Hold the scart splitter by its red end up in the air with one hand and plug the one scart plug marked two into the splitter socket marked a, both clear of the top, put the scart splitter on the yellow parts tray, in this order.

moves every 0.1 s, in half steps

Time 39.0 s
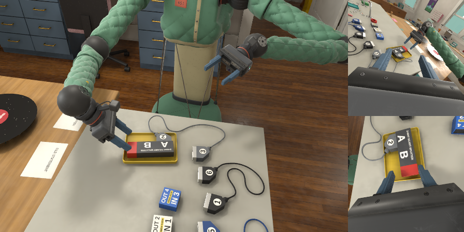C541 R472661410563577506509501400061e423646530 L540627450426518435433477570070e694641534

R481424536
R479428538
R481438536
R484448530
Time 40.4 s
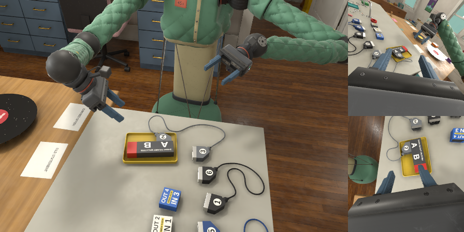C541 R467642419563577506509501400061e413644533 L540627450426518435433477570070e694641534

done
